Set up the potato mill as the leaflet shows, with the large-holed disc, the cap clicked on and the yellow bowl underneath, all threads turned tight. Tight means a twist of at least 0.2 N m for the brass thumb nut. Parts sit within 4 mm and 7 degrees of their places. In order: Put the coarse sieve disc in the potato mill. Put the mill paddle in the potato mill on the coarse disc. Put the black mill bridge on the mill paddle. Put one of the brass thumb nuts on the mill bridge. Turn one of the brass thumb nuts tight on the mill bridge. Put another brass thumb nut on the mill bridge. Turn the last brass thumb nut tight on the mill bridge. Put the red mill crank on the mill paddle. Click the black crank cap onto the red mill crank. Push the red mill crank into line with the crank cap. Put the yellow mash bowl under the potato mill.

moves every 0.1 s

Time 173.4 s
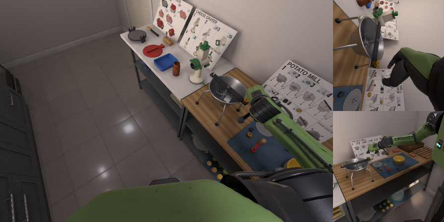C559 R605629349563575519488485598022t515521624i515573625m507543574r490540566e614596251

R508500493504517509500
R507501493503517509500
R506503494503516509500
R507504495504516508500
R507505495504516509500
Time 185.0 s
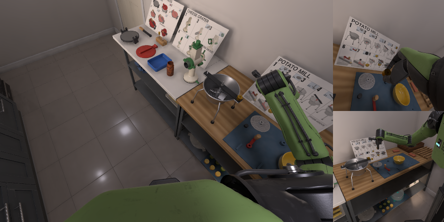C559 R622625344523597503596477517011t516529625i516564625m507545563r489543556e606602268

B500500530
R498499501 B500500547
B500500559
R498499502 B500500568
B500500573
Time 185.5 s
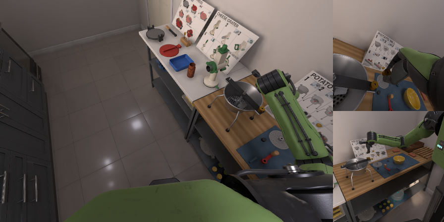C559 R621625344522597503596477517011t515529625i516564625m507545563r489543556e607602265

R499500500 B500500574
B500500571
B500500565
B500500556
B500500542
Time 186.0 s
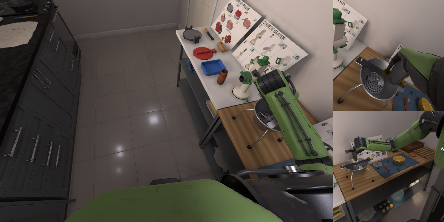C559 R621625344522597503596477517011t515529625i516564625m507545563r489543556e607602266

R500499499 B500500527
hold
R501500498
hold
hold
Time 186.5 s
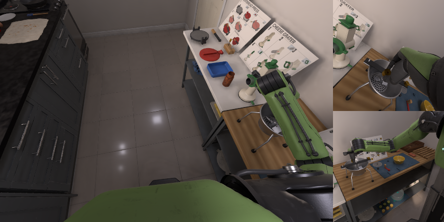C559 R622625344523597503596477517011t515529625i516564625m507545563r489543556e606602268

hold
R500500502
R505500508500501501500
R511500515500502503500
R517500524500503505500
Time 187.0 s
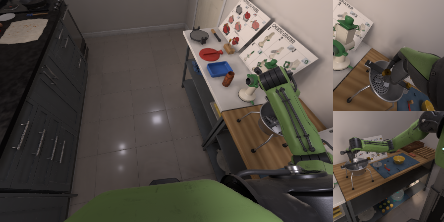C559 R625625348520598503597480515011t515529625i516564625m507545563r489543556e605602271

R522501530500504506500
R525504535500505508500
R526507534500506510500
R521510527500506510500
R514511518500506508500
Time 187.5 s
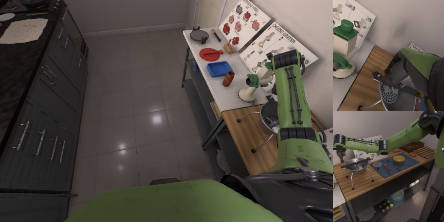C559 R636629364504600500600496505011t515529625i516564625m507545563r489543556e598599288

R507511508500505506500
R503510502500503503500
hold
hold
R500500500
